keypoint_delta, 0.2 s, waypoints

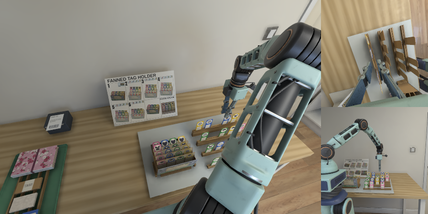R 352 605 564, 1 100 -4, 25 -4 -97, 20. Base. Head -15 45. Camera 782, 0 71 71, 100 0 0

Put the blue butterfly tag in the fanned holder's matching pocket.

R525506504500498510500502510 B500500500 E501500
